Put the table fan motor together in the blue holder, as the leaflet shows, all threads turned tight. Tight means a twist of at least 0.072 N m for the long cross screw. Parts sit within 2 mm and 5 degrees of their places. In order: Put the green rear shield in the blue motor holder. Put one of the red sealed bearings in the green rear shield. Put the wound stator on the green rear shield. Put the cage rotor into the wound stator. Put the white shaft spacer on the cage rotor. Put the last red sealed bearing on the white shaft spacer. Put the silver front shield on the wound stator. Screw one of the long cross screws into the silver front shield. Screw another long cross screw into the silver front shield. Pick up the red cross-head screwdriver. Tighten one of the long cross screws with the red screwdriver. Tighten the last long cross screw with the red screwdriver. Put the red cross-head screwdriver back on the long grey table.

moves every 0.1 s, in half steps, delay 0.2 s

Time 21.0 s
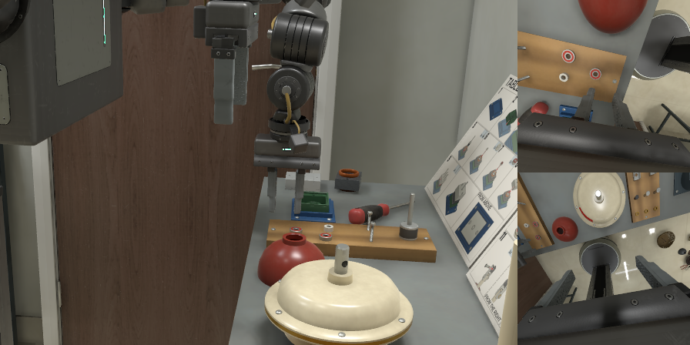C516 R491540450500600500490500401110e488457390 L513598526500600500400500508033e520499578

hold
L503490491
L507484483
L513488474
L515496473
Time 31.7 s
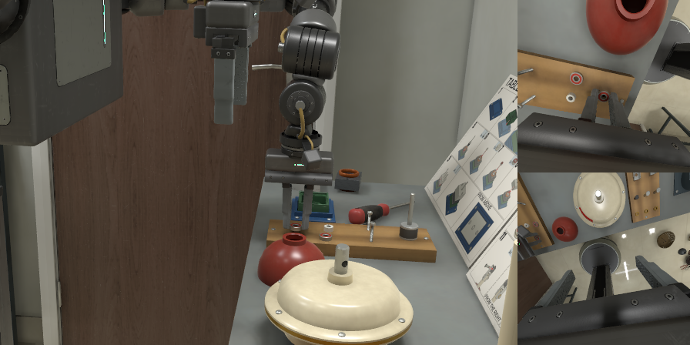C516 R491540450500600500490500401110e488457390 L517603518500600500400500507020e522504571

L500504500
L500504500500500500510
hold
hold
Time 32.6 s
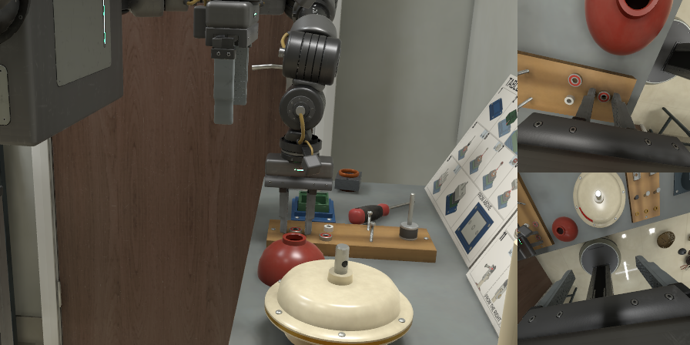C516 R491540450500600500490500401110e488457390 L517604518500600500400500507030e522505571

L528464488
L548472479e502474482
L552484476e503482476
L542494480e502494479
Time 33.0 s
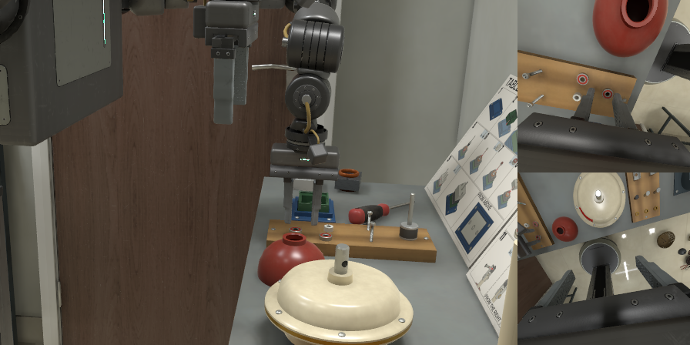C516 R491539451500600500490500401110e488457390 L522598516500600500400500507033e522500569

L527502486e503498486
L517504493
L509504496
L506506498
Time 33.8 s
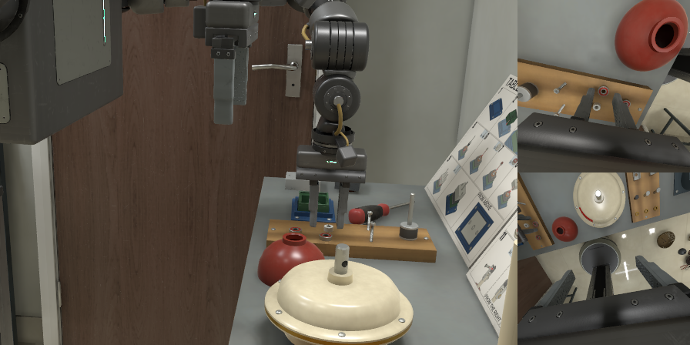C516 R491540450500600500490500401110e488457390 L530599512500600500400500507033e523500565

L499508503
L501518502
L500522500
L500518500
L500512500
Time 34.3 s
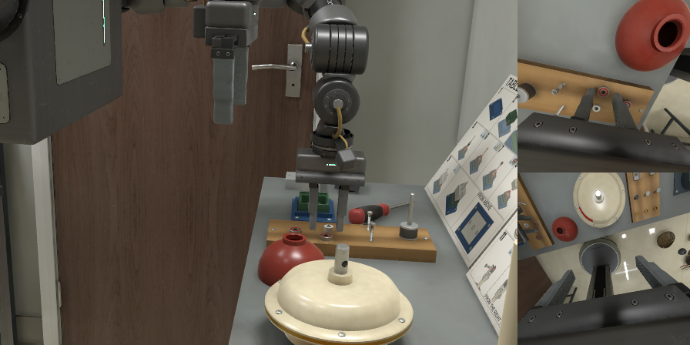C516 R491540450500600500490500401110e488457390 L530601513500600500400500507033e523502565

L500508500
hold
L500502500
L500502500500500500467
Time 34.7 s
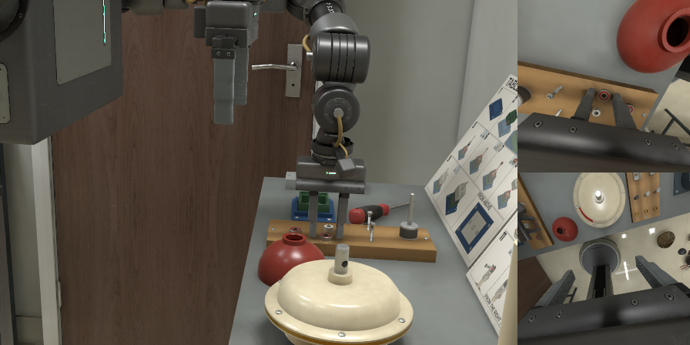C516 R491540450500600500490500401110e488457390 L530603513500600500400500507033e523504565

hold
hold
hold
hold
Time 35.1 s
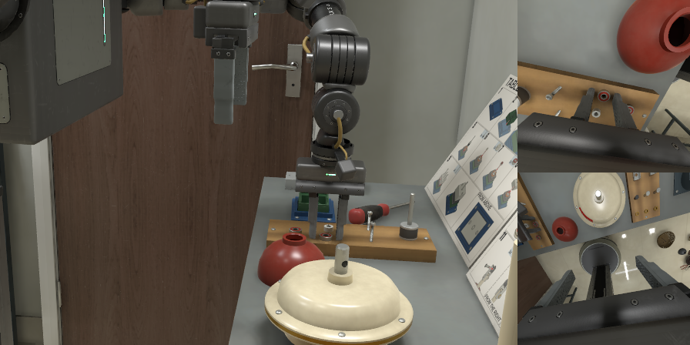C516 R491540450500600500490500401110e488457390 L530604513500600500400500507023e523504565

hold
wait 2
L500484500
L504466499
L531450503
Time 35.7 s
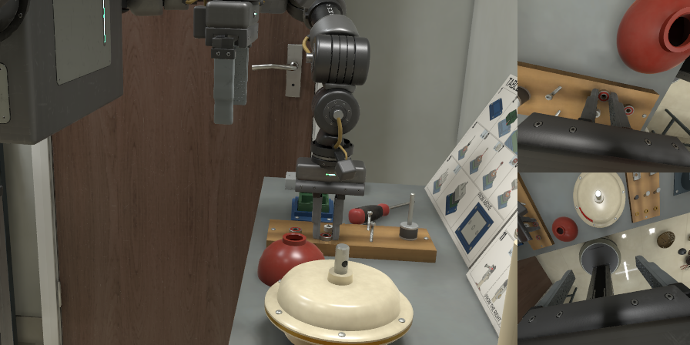C516 R491540450500600500490500401110e488457390 L530603513500600500400500507021e523504565

L558444506
L576442508
L583444508
L588446507e497460478
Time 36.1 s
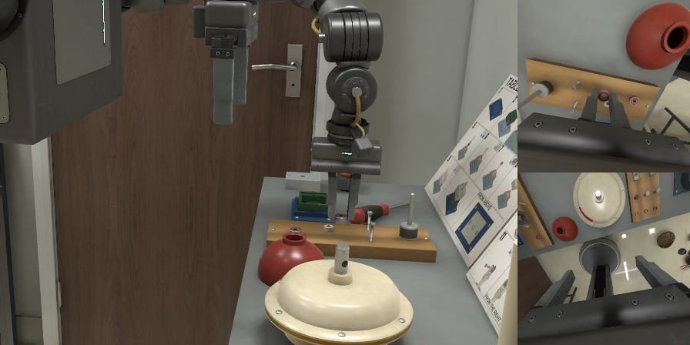C516 R491540450500600500490500401110e488457390 L542591514500600500400500507021e522496565

L588448507
L581458507
L573468508
L555484506
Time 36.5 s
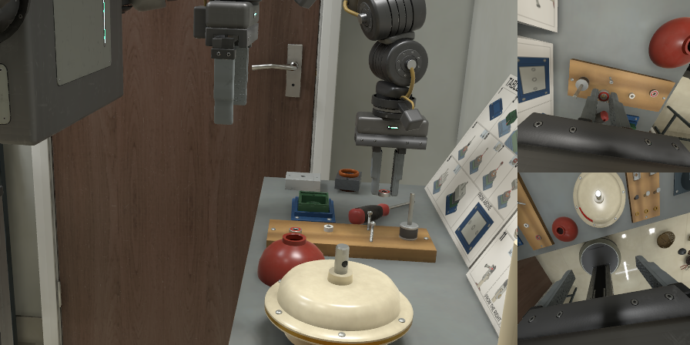C516 R491540450500600500490500401110e488457390 L557582515500600500400500507021e522490560

L534496503
L517504503
L506506501
hold
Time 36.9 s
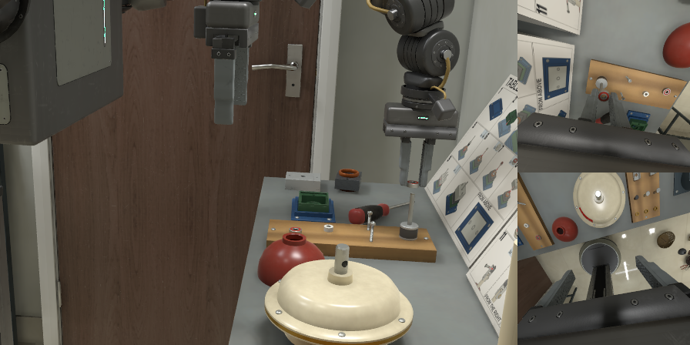C516 R491540450500600500490500401110e488457390 L565580516500600500400500507021e522490555

hold
hold
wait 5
L500506507
L502514513
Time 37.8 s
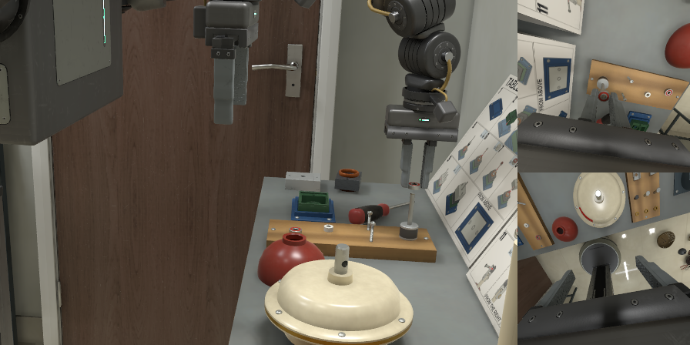C516 R491540450500600500490500401110e488457390 L565581516500600500400500507021e522491554

L502518513
L500516507
L499510503
L498506501
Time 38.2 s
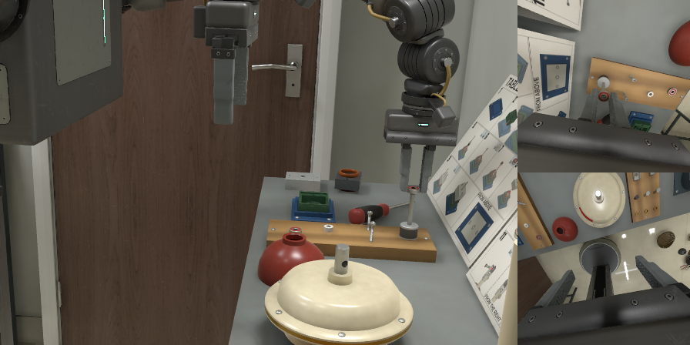C516 R491540451500600500490500401110e488457390 L566584518500600500400500507021e522493556

hold
hold
L500500500
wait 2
L498480501
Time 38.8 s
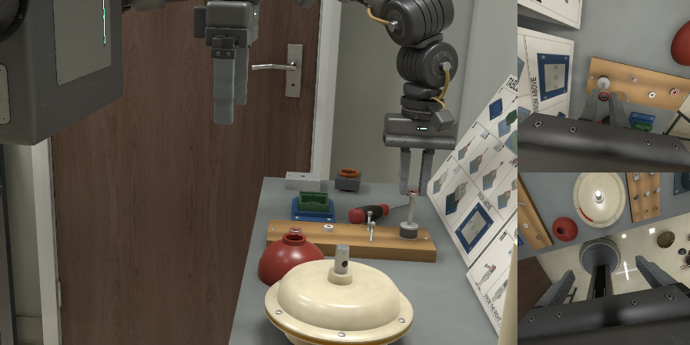C516 R491540450500600500490500401110e488457390 L566585518500600500400500507021e522493556

L493462507
L470462533
L443478561
L426498583e480482616
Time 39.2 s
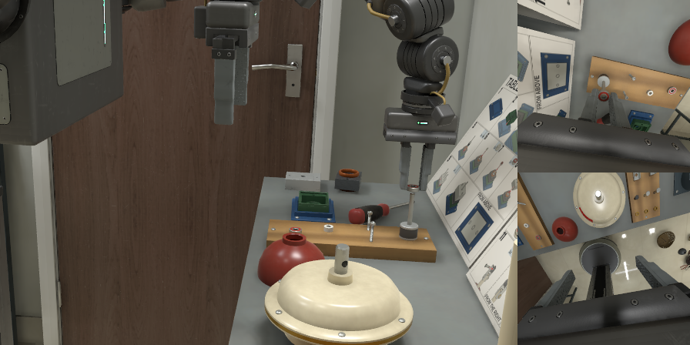C516 R491540450500600500490500401110e488457390 L565580519500600500400500507021e522489561

L421516586e475492615
L421532586
L424540580
L427544577
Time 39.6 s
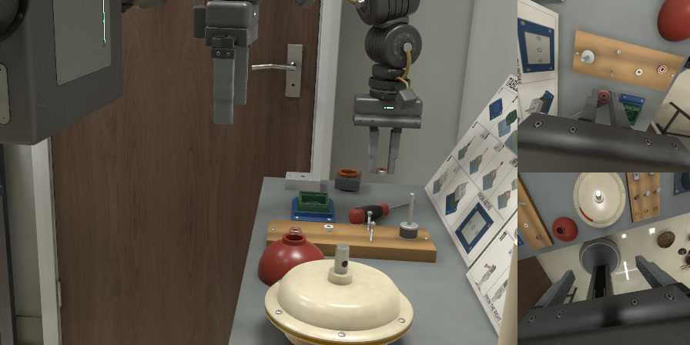C516 R491540451500600500490500401110e488457390 L550581535501600500400501507021e517488584

L429548576
L432556574
L440558564
L459552543e480526541
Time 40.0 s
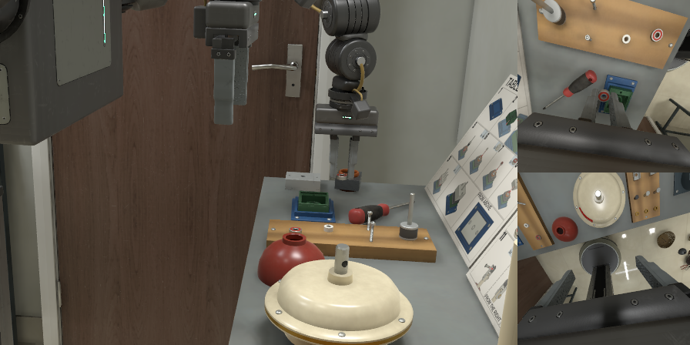C516 R491540450500600500490500401110e488457390 L536590551500600500400500507021e511494601

L477540526
L490524510
L497512502
L500504500
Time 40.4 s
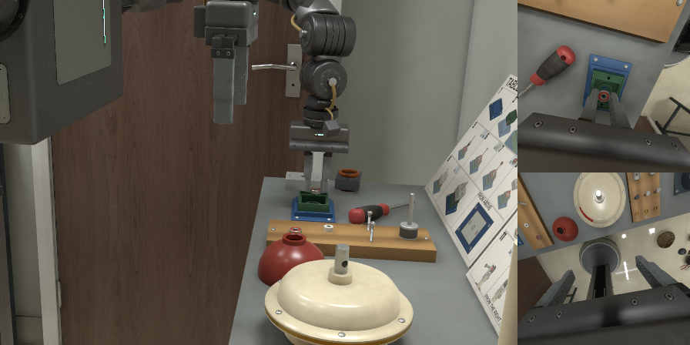C516 R491540451500600500490500401110e488457390 L528600559500600500400500507021e508499607

hold
hold
L500500500
hold
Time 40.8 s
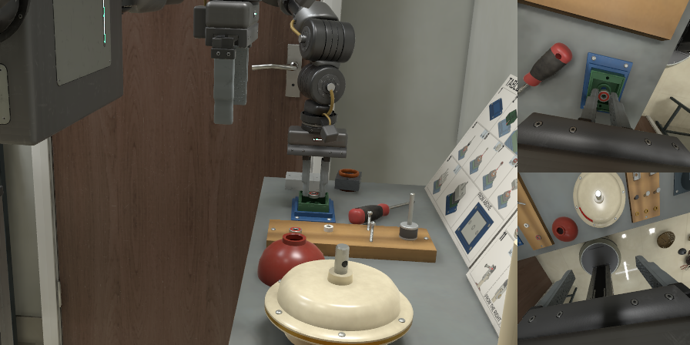C516 R491540450500600500490500401110e488457390 L528601559500600500400500507021e508499607

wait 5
L500510500
L500520500
L500524500
L500520500
L499512498
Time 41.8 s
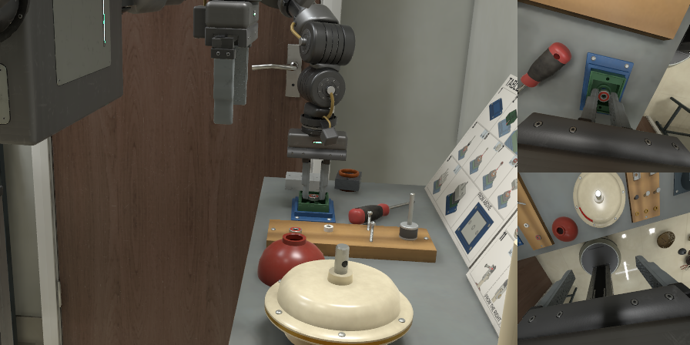C516 R491540450500600500490500401110e488457390 L528604559500600500400500507021e509502606

L497510499
hold
hold
L497506499
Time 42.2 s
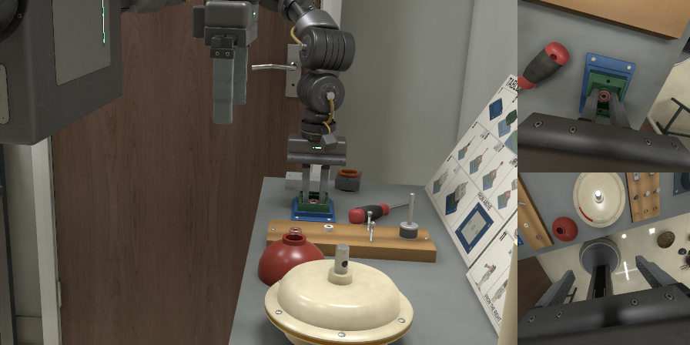C516 R491540450500600500490500401110e488457390 L528605559501600500400501507021e509502606

L498502501498500501510
L498500501498500501505
hold
L499500498
L499498498
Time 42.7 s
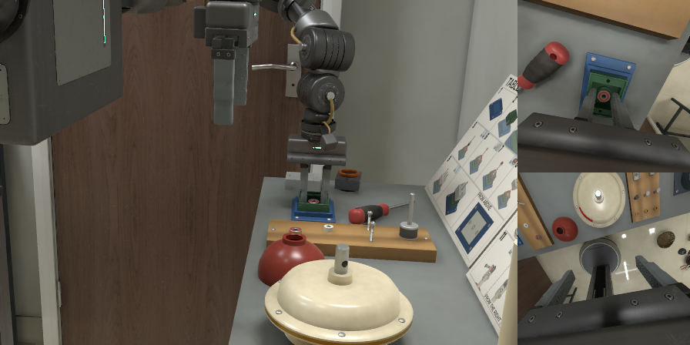C516 R491540450500600500490500401110e488457390 L528605559500600500400500507026e508502607

L499492498
L500488500
L500486500
L500488500
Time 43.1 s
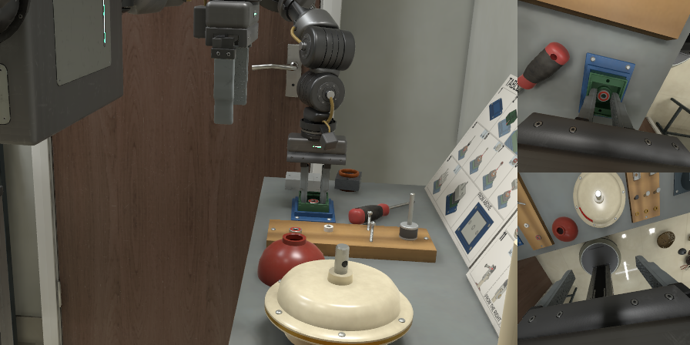C516 R491540450500600500490500401110e488457390 L528603559500600499400500507026e508502607

hold
L500496500
hold
L500498500500500500475
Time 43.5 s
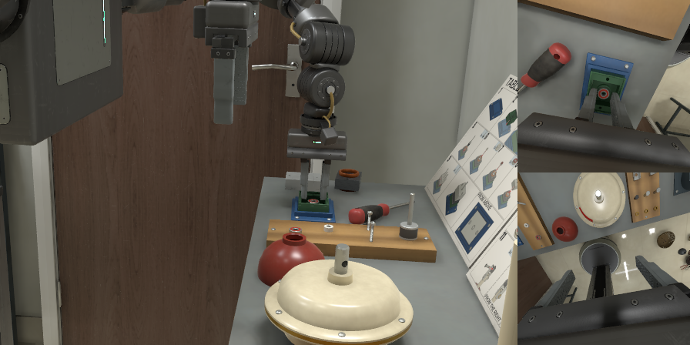C516 R491540450500600500490500401110e488457390 L528602559500600500400500507026e508501607

hold
hold
hold
hold
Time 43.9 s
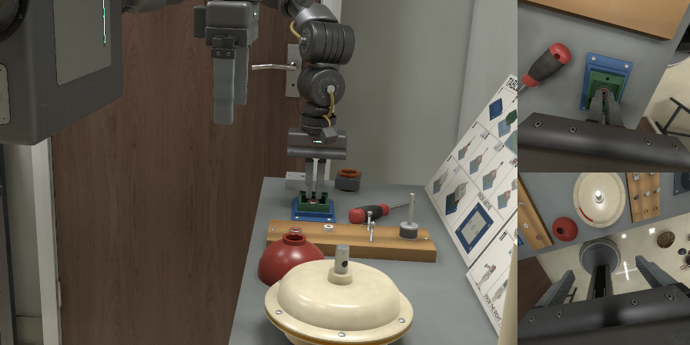C516 R491540450500600500490500401110e488457390 L528602559500600500400500507000e508500607

hold
L500506500
L500514500
L500520500
L500524500
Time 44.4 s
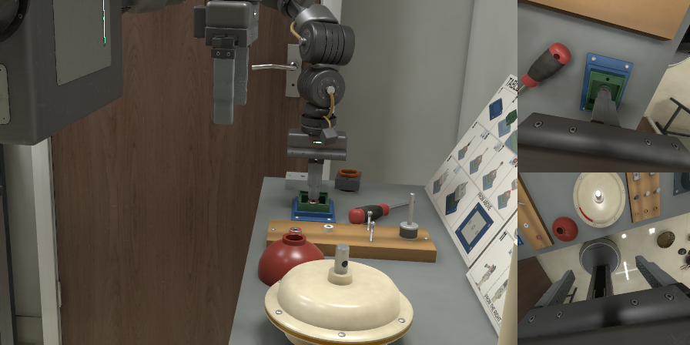C516 R491540450500600500490500401110e488457390 L528603559500600500400500507000e508501607

L498530501
L498536501
L498536501
hold
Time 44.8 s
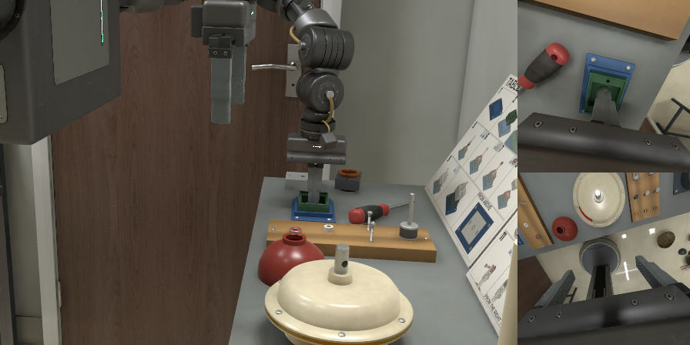C516 R491539450500600500490500401110e488457390 L528605559501600500400501507000e509503607

hold
L498510501
L499486503499500503540e498482501
L505450511500500500540
L514418524500502500540
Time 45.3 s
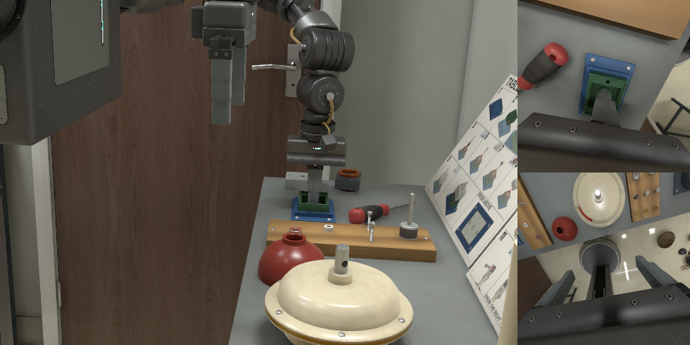C516 R491540450500600500490500401110e488457390 L528605559500600500400500507000e509502607

L526428555500504500540
L541456584500508500540
L555480603500510500537
L560490607500512500500e471488532
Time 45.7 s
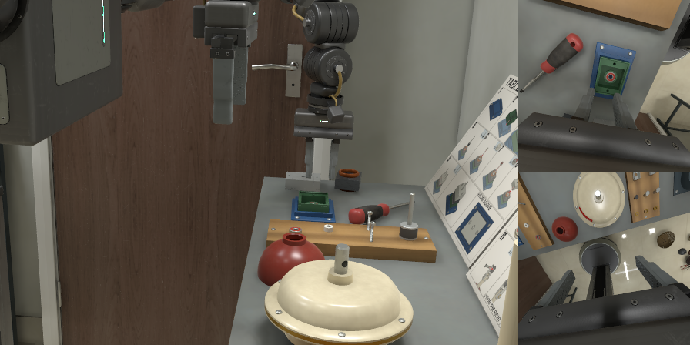C516 R491539450500600500490500401110e488457390 L533591569500600500400500510048e503494614

L555496603500510500500e480494521
L552498596502510499500e487510516
L542508578502508499500e494524512
L532518560502506499500e499522506
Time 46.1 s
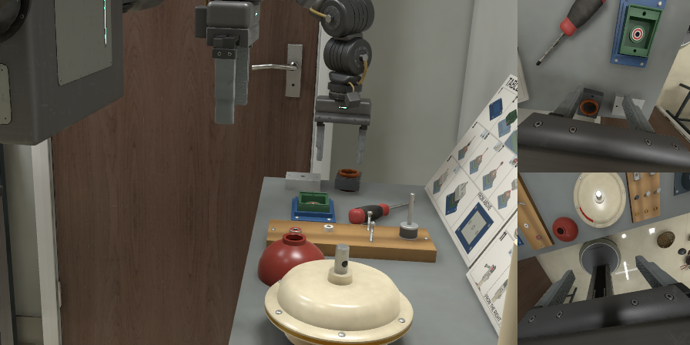C516 R491540451500600500490500401110e488457390 L545590590500600499402500517070e498494619

L520522540500504500500
L512520521
L504516509
L502510503
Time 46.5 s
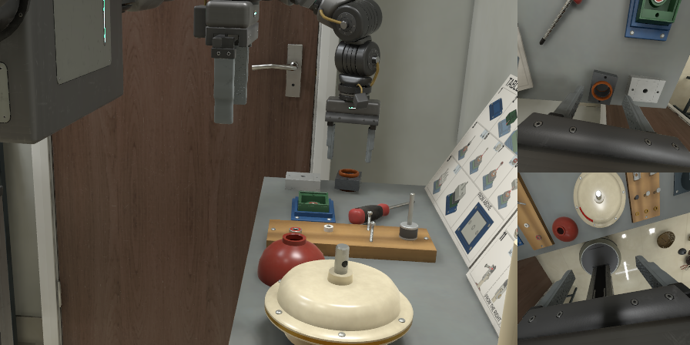C516 R491540451500600500490500401110e488457390 L550594599500600499402500521070e499497619

L501506502
L500504500
hold
hold
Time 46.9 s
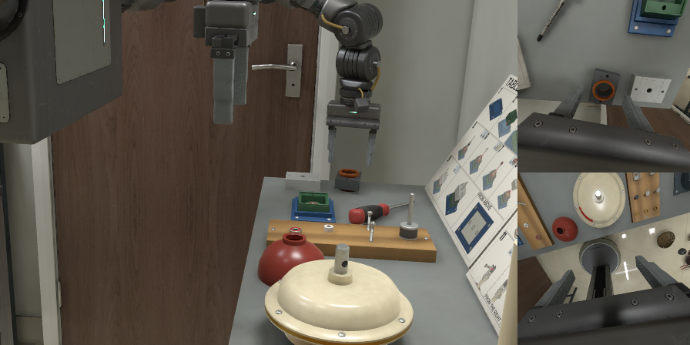C516 R491540450500600500490500401110e488457390 L550596600500600500402500521070e499498619

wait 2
L500500500
L500510500
L500526500
L498534501
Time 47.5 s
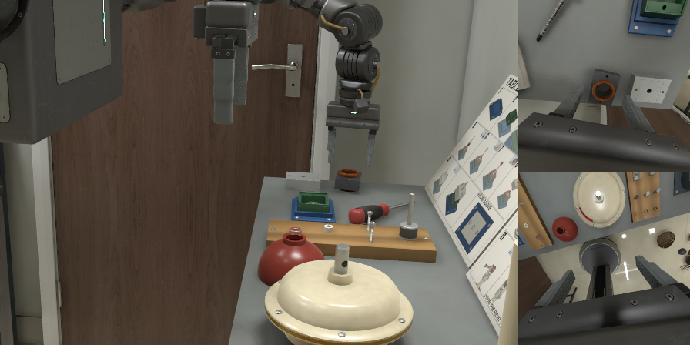C516 R491540450500600500490500401110e488457390 L550596600500600500402500521070e499499619

L499534503
L500528500
L500520500
L499512498
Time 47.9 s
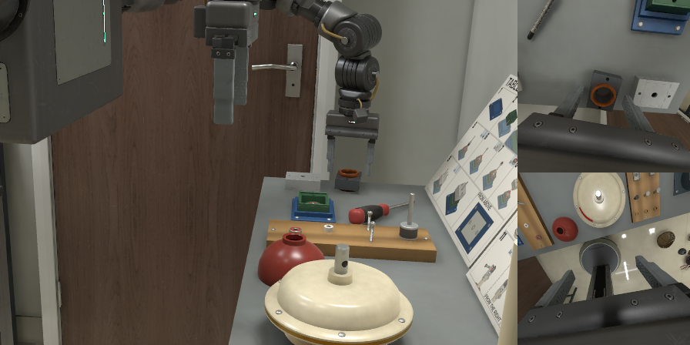C516 R491540451500600500490500401110e488457390 L550602600500600500402500520070e500503618

L500506500
hold
L500500500
L499500498500502500460
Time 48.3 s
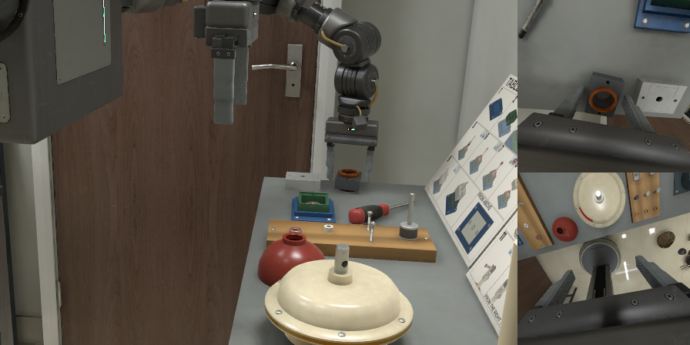C516 R491540450500600500490500401110e488457390 L550605600500600500402500521070e500504618

L500500500500502500460
L500500500500500500460
L500500500500498500460
L500500500500500500460
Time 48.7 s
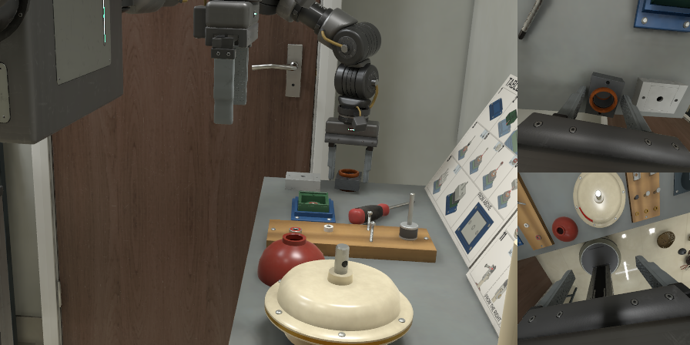C516 R491540450500600500490500401110e488457390 L550605600500600500402500521052e500504618

L500500500500500500490
L500500500500500500490
L500500500500500500490
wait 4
L499484498
L495466493
L483452465500496500500
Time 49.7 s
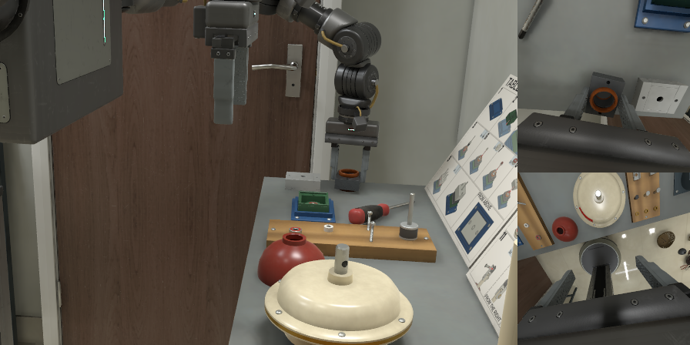C516 R491540451500600500490500401110e488457390 L550603600500600500402500521052e500504618

L464448435500492500500e492468506
L454454413502492499500e499474498
L451464408500492500500e504478492
L452474407500490500500e513486484
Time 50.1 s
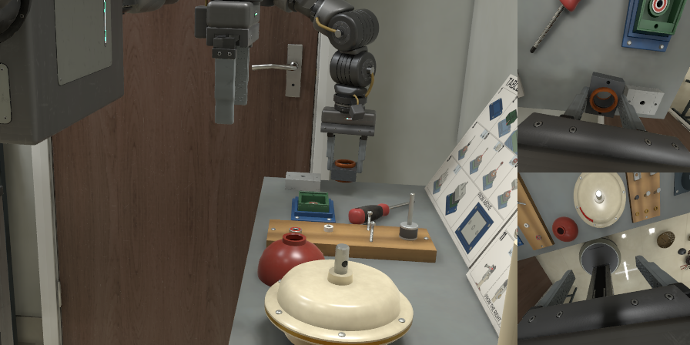C516 R491540451500600500490500401110e488457390 L544596589500600500401500517052e499498619

L451482405498490501500e518492477
L453488411498490501500e522496472
L456492419498492501500e525498466
L466496436500494500500e523500470
